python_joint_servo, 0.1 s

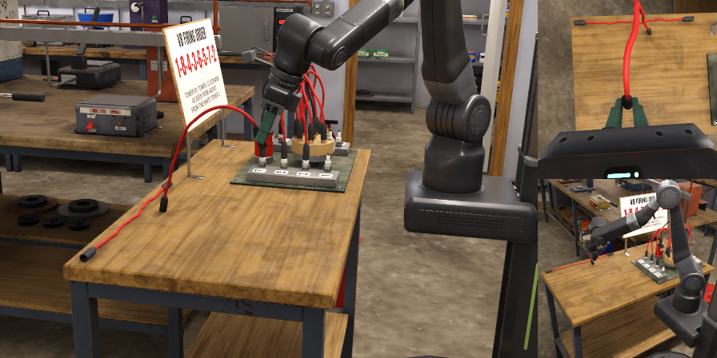R joints -52 29 89 -22 53 62, 479 327 238, 35 -5 -93, 3 -100 6, 16. Torso joints 498. Base. Camera 190 1677 576, 19 -93 -30, -98 -20 2
arm.servo_j([-0.905, 0.511, 1.547, -0.391, 0.927, 1.078])
arm.gripper.move(0.016)
torso.move(0.498)
base.move(0.000, 0.000, 0.000)

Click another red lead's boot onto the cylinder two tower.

arm.servo_j([-0.849, 0.412, 1.649, -0.263, 0.946, 0.869])
arm.gripper.move(0.000)
